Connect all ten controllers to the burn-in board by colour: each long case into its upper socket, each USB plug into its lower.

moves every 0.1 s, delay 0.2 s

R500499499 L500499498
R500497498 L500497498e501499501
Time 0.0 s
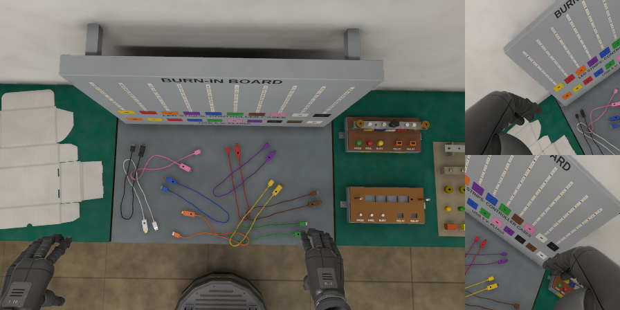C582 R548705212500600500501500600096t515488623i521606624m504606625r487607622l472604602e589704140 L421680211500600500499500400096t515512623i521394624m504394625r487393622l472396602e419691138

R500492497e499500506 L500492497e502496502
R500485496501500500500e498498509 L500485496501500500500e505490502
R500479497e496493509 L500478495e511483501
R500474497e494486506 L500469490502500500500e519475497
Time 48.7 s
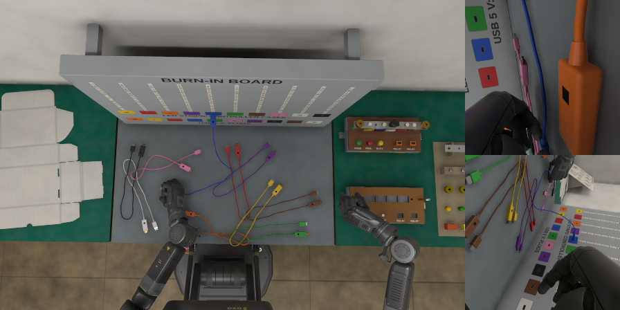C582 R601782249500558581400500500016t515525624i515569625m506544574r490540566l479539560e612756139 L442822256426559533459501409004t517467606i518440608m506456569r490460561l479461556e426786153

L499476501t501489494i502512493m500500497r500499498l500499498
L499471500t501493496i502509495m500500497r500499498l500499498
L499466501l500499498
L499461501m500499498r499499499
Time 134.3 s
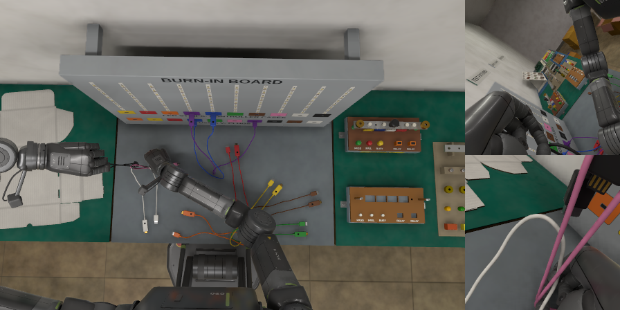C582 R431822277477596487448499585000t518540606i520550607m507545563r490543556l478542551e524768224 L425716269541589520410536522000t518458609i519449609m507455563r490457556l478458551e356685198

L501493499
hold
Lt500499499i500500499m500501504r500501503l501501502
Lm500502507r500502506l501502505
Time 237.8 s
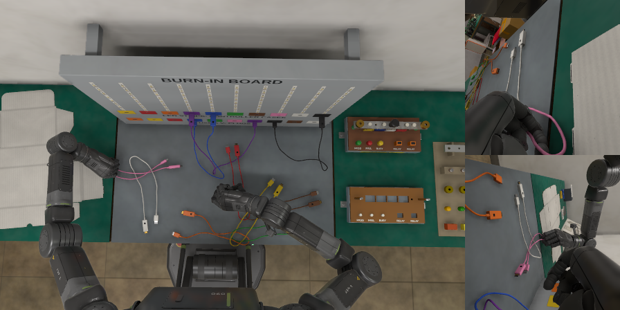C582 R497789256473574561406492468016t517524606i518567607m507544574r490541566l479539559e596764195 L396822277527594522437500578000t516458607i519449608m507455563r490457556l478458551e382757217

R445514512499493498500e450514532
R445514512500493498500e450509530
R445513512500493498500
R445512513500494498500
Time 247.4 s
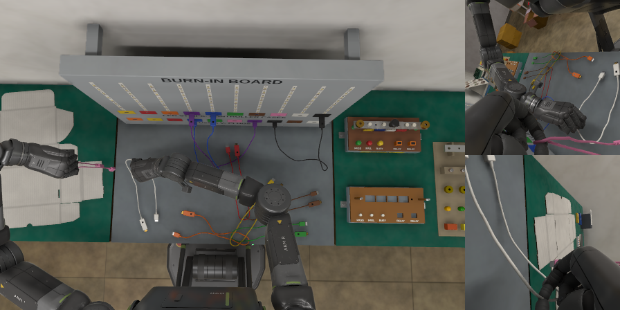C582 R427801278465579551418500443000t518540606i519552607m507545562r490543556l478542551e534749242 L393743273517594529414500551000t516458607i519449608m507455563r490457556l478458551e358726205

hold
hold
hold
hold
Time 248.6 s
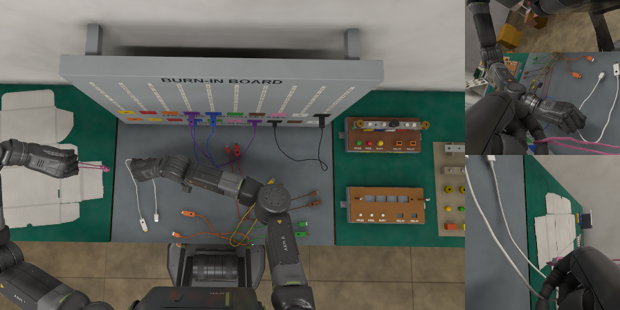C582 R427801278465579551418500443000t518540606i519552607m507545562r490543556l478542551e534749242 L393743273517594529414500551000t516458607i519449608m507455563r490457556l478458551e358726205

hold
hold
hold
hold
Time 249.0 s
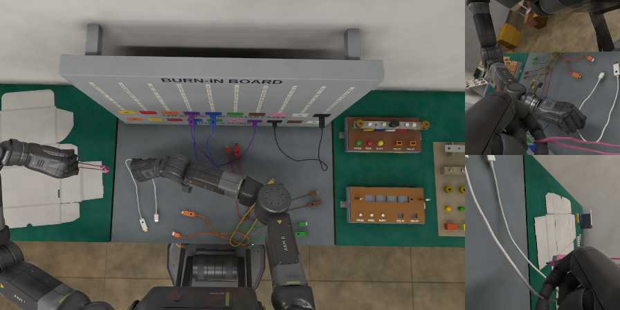C582 R427801278465579551418500443000t518540606i519552607m507545562r490543556l478542551e534749242 L393743273517594529414500551000t516458607i519449608m507455563r490457556l478458551e358726205

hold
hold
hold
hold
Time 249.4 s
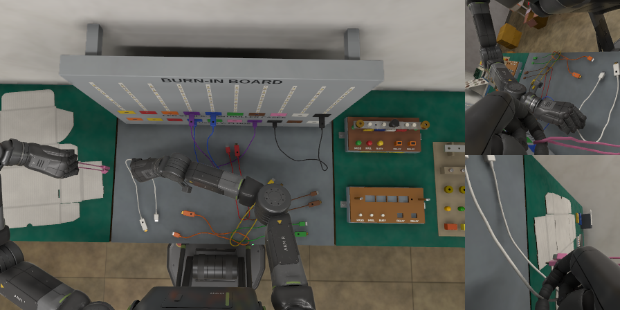C582 R427801278465579551418500443000t518540606i519552607m507545562r490543556l478542551e534749242 L393743273517594529414500551000t516458607i519449608m507455563r490457556l478458551e358726205

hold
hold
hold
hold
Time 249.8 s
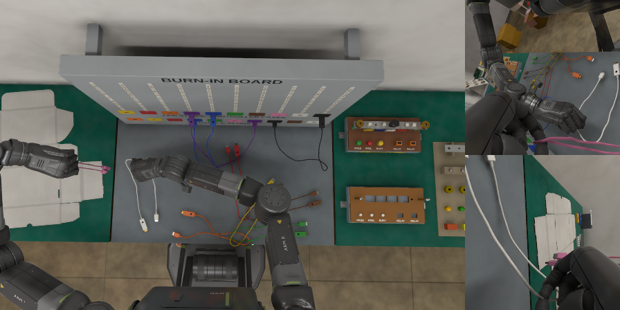C582 R427801278465579551418500443000t518540606i519552607m507545562r490543556l478542551e534749242 L393743273517594529414500551000t516458607i519449608m507455563r490457556l478458551e358726205

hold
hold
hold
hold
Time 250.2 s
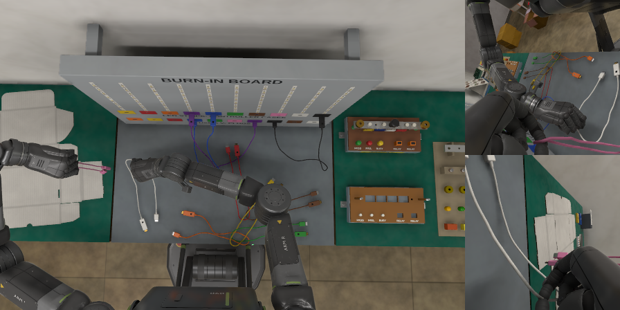C582 R427801278465579551418500443000t518540606i519552607m507545562r490543556l478542551e534749242 L393743273517594529414500551000t516458607i519449608m507455563r490457556l478458551e358726205

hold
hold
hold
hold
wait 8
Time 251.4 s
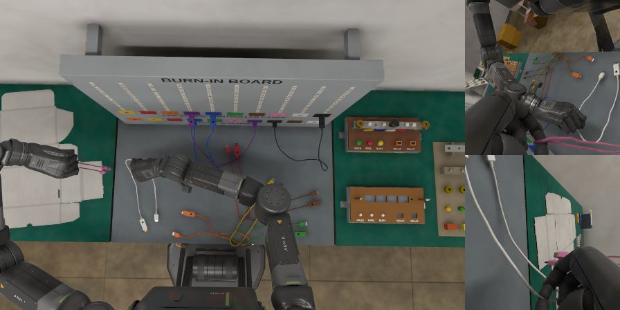C582 R427801278465579551418500443000t518540606i519552607m507545562r490543556l478542551e534749242 L393743273517594529414500551000t516458607i519449608m507455563r490457556l478458551e358726205

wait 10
R501486496500498500500
R501473493499496500500
R501459491499494500500
R502453488499493499500
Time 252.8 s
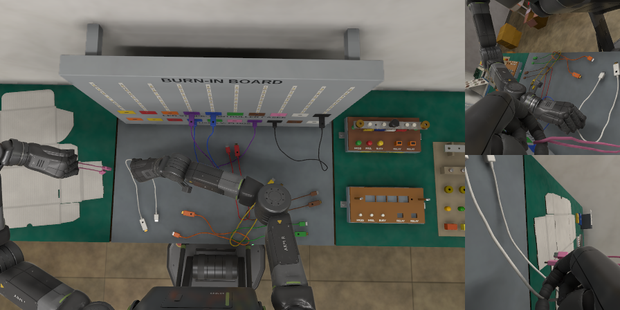C582 R427800277465579551418500443000t518540606i519552607m507545562r490543556l478542551e535749243 L393743273517594529414500551000t516458607i519449608m507455563r490457556l478458551e358726205

R502446486499491499500
R502443485499490499500
R501441482499489499500t501510495i502491495
R501441479499488499500t501512494i502490494
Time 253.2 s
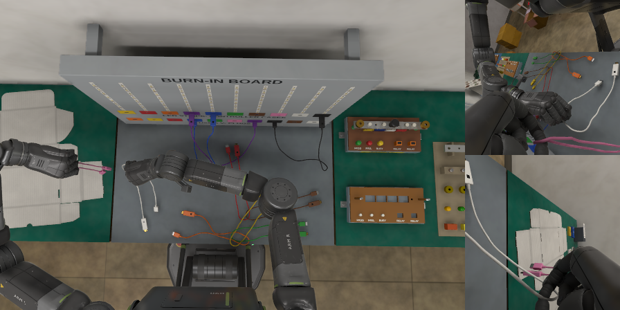C582 R427783273461580546424500435000t518540606i519552607m507545562r490543556l478542551e537741247 L393743273517594529414500551000t516458607i519449608m507455563r490457556l478458551e358726205

R502442475498487499500t502513492i503488492
R502442473498487499500t502515491i503486491
R502445470498487498500t502516490i503485490
R503446469499487498500t502516489i503486490e493462507
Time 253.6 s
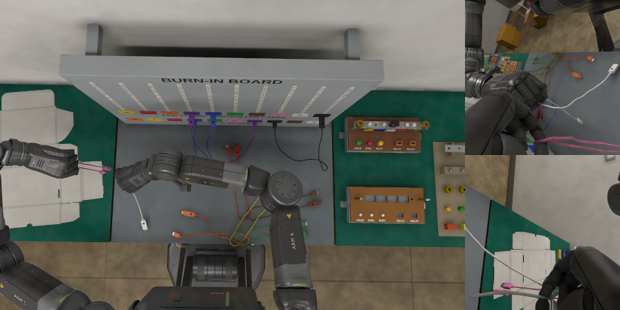C582 R427760265455581538435500424000t518541606i519552607m507545562r490543556l478542551e538730251 L393743273517594529414500551000t516458607i519449608m507455563r490457556l478458551e358726205

R507447469499488498500t503514491i503487491e498459506
R514449470499488498500t503516490i503485490e503464504
R529457475498489498500e514477502
R543467482498489498500
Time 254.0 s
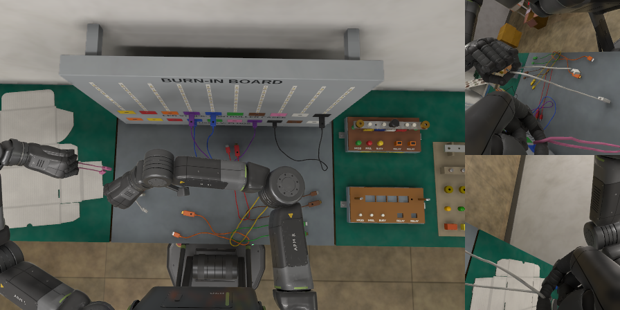C582 R428739253452583529449500414000t517542605i520551606m507545562r490543556l478542551e536716254 L393743273517594529414500551000t516458607i519449608m507455563r490457556l478458551e358726205

R555478489498491498500
R560487494499492497500
R563493497499493497500
R563495498499495497500
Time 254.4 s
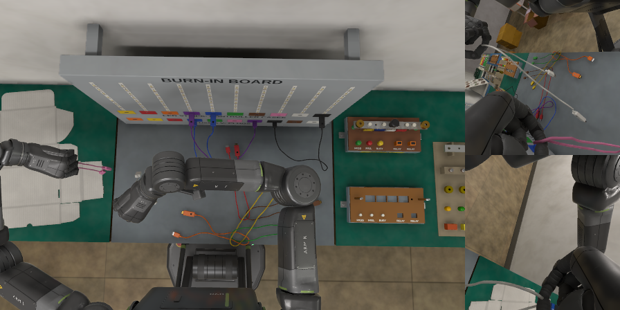C582 R443726245450584520462500407000t517542605i520551606m507545562r490543556l478542551e546709254 L393743273517594529414500551000t516458607i519449608m507455563r490457556l478458551e358725205

R563496498498497497500
R563497498498499497500
R563499499498501497500
R564501499499503497500
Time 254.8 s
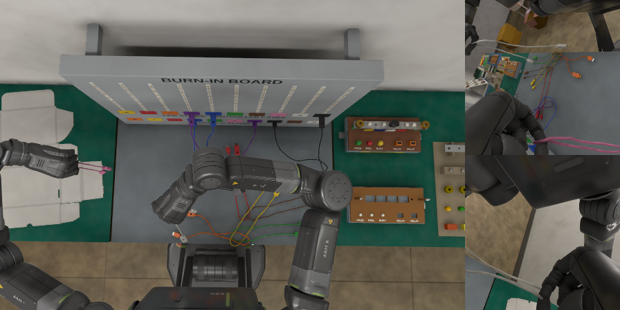C582 R467723244452586516469500405000t517542605i520551606m507545562r490543556l478542551e564710251 L393743273517594529414500551000t516458607i519449608m507455563r490457556l478458551e358725205

R564501499499505497500
R563502498499506497500
R563502498498508497500
R563501498498510497500
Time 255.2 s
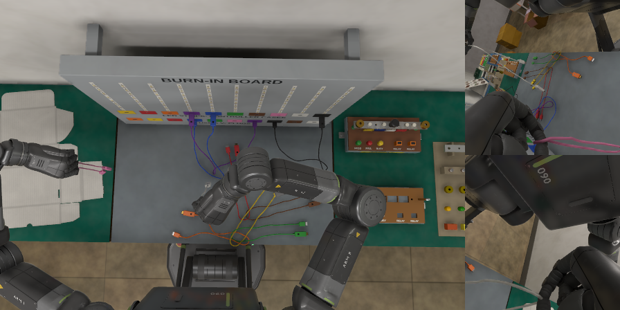C582 R494723244456588517465500406000t517542605i520551606m507545562r490543556l478542551e589712239 L393743273517594529414500551000t516458607i519449608m507455563r490457556l478458551e358725205

R562501499498512497500
R563501499499513497500
R562501498499514497500
R562501499498514497500
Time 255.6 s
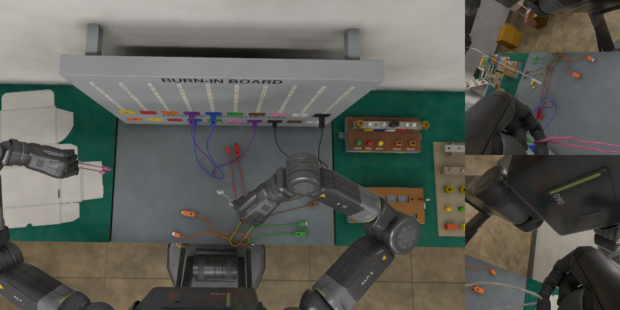C582 R516724244460590520454499411000t517542605i520551606m507545562r490543556l478542551e603713226 L393743273517594529414500551000t516458607i519449608m507455563r490457556l478458551e358725205

R560501505498515497500
R558502513498516498500
R554503524499517498500
R549505533499516498500
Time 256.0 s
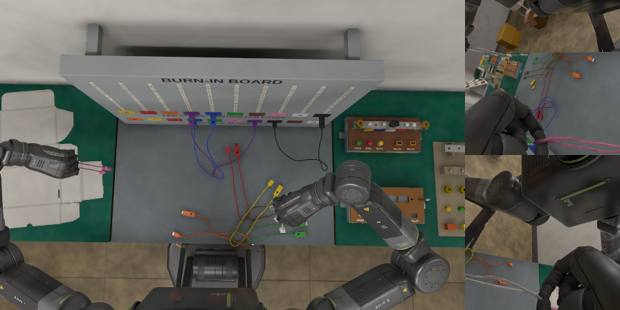C582 R540724245467591525438499421000t517542605i520551606m507545562r490543556l478542551e617711206 L393743272517594529414500551000t516458607i519449608m507455563r490457556l478458551e358725205

R544506541498516498500
R541507546498516498500
R538507548498516498500
R534509546499515498500
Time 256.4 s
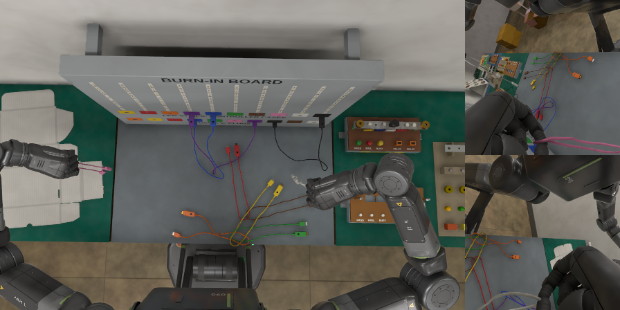C582 R560726257475592529422499437000t517542605i520551606m507545562r490543556l478542551e620710199 L393743272517594529414500551000t516458607i519449608m507455563r490457556l478458551e358725205

R520520539499514498500
R503531530499513498500
R480538512500512499500
R463539496500510499500e503515490
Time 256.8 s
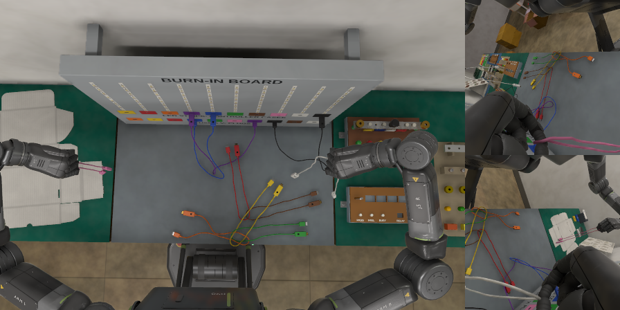C582 R573731274483594531411499454000t517542605i520551606m507545562r490543556l478542551e617712205 L393743273517594529414500551000t516458607i519449608m507455563r490457556l478458551e358725205

R454538486e503514490
R451536483
R450534484
R450535484
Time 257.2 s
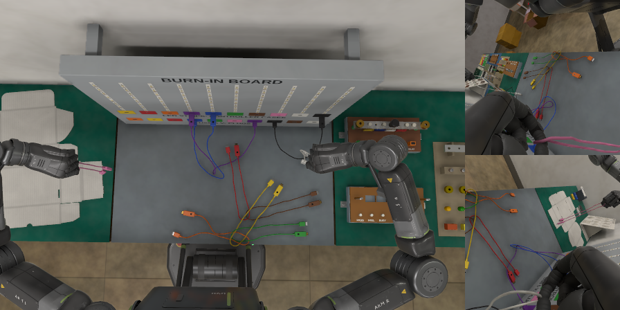C582 R560748275489594532406500466000t517542605i520551606m507545562r490543556l478542551e617718203 L393743272517594529414500551000t516458607i519449608m507455563r490457556l478458551e358726205

R451535484
R451535484
R452534484
R451535484
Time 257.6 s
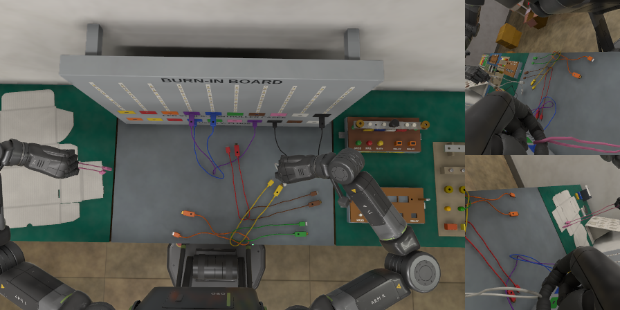C582 R543761270489594532406500466000t517542605i520551606m507545562r490543556l478542551e616722205 L393743273517594529414500551000t516458607i519449608m507455563r490457556l478458551e358726205

R453536484
R453538485
R455539485
R456541485
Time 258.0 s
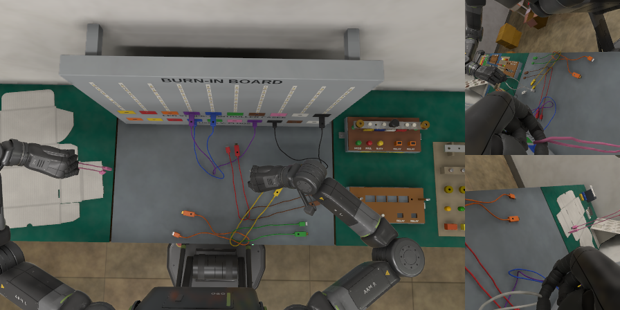C582 R524775264489594532406500466000t517542605i520551606m507545562r490543556l478542551e611730211 L393743273517594529414500551000t516458607i519449608m507455563r490457556l478458551e358726205

R458541486
R459542486
R460542486
R461541486e470529508
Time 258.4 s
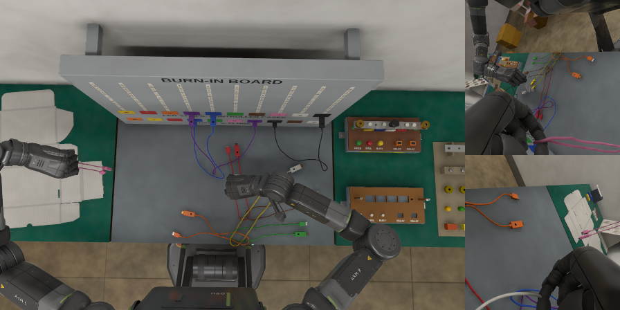C582 R507791258489594532406500466000t517542605i520551606m507545562r490543556l478542551e602742217 L393743273517594529414500551000t516458607i519449608m507455563r490457556l478458551e358726205

R464538488e471526506
R469533490e474523503
R476527491e479520500
R483520493e484515499
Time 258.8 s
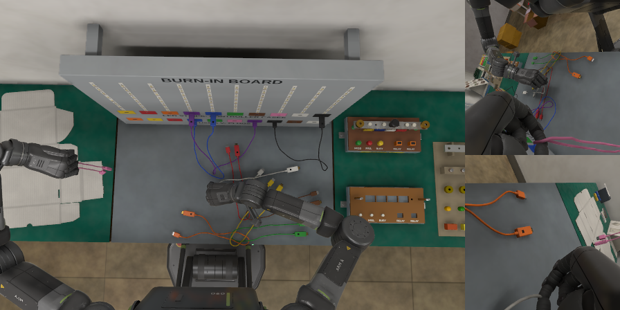C582 R491807253489594532406500466000t517542605i520551606m507545562r490543556l478542551e590753220 L393743273517594529414500551000t516458607i519449608m507455563r490457556l478458551e358726205

R491511496t503515491i503486491e491508499
R497503498t502510494i502490494r500501499e497503500
Rt501507497i501493497m500501499
Rm500501500
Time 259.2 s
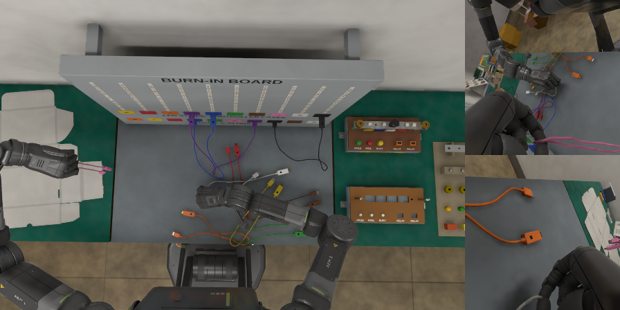C582 R483816251488594532406500466000t517542605i519551607m507545562r490543556l478542551e583759220 L393743273517594529414500551000t516458607i519449608m507455563r490457556l478458551e358726205

Ri501493496
hold
Rt502508495
Rm500499500
